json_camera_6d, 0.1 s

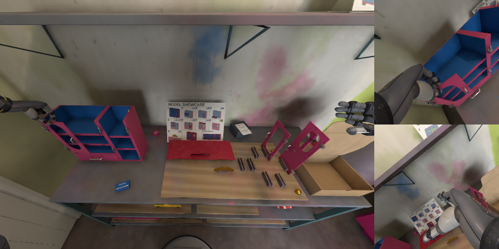R 375 -18 288, -77 -13 62, 59 -52 62, 96, tips 15 -12 123, 21 106 124, 4 106 125, -13 107 122, -28 104 102. L -639 -15 581, 2 71 70, -22 69 -69, 0, tips 15 -40 125, 23 -54 125, 6 -53 126, -10 -43 56, -22 -42 51. Base. Camera 1569, 0 -73 -68
{"right": {"position": [0.375, -0.018, 0.288], "rotation": [-0.246, -0.844, -0.476, 0.588, -0.521, 0.619], "gripper": 0.096, "thumb": [0.015, -0.012, 0.123], "index": [0.021, 0.106, 0.124], "middle": [0.004, 0.106, 0.125], "ring": [-0.013, 0.107, 0.122], "little": [-0.028, 0.104, 0.102]}, "left": {"position": [-0.639, -0.015, 0.581], "rotation": [0.976, 0.141, -0.165, -0.216, 0.689, -0.692], "gripper": 0.000, "thumb": [0.015, -0.040, 0.125], "index": [0.023, -0.054, 0.125], "middle": [0.006, -0.053, 0.126], "ring": [-0.010, -0.043, 0.056], "little": [-0.022, -0.042, 0.051]}, "base": [0.000, 0.000, 0.000]}

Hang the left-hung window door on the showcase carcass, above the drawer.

{"right": {"position": [0.375, -0.017, 0.288], "rotation": [-0.246, -0.844, -0.477, 0.588, -0.521, 0.619], "gripper": 0.096, "thumb": [0.015, -0.012, 0.123], "index": [0.021, 0.106, 0.124], "middle": [0.004, 0.106, 0.125], "ring": [-0.013, 0.107, 0.122], "little": [-0.028, 0.104, 0.102]}, "left": {"position": [-0.639, -0.012, 0.584], "rotation": [0.978, 0.135, -0.159, -0.208, 0.690, -0.693], "gripper": 0.000, "thumb": [0.016, -0.054, 0.120], "index": [0.022, -0.048, 0.123], "middle": [0.006, -0.046, 0.123], "ring": [-0.010, -0.043, 0.056], "little": [-0.021, -0.041, 0.052]}, "base": [0.000, 0.000, 0.000]}
